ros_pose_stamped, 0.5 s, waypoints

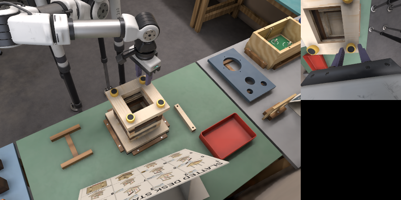R 545 48 213, 0 0 -100, -99 -16 0, 42. Base. Camera 980 -242 841, -45 34 -83, 53 84 6
pose: {position: {x: 0.5447, y: 0.0479, z: 0.2128}, orientation: {x: -0.761, y: 0.649, z: 0.001, w: 0.000}}
gripper: {position: 0.0417}
base: {forward: 0.0000, left: 0.0000, turn_left: 0.000}

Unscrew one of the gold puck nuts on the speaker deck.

pose: {position: {x: 0.5446, y: 0.0479, z: 0.2046}, orientation: {x: -0.761, y: 0.649, z: 0.000, w: 0.001}}
gripper: {position: 0.0017}
base: {forward: -0.0002, left: 0.0002, turn_left: 0.000}
